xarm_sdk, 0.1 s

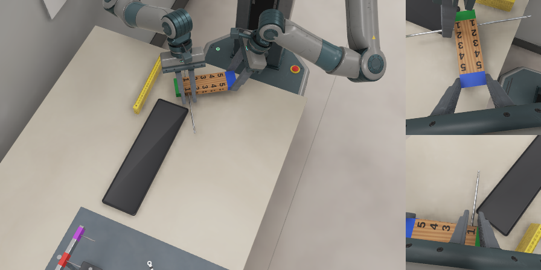R 619 -94 47, 33 22 -92, 46 -89 -5, 22. L 504 18 49, 17 -33 -93, -89 -46 0, 59. Camera 1353 200 1289, -44 -15 -88, -32 95 0
right.set_servo_cartesian([619.2, -93.5, 46.7, -176.6, -23.0, 25.8])
right.set_gripper_position(147)
left.set_servo_cartesian([504.5, 17.7, 49.2, 179.8, -21.8, -62.8])
left.set_gripper_position(394)

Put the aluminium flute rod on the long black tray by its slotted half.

right.set_servo_cartesian([619.0, -92.8, 46.7, -176.6, -23.0, 25.8])
right.set_gripper_position(1)
left.set_servo_cartesian([504.5, 17.6, 49.9, 179.8, -22.1, -62.8])
left.set_gripper_position(328)
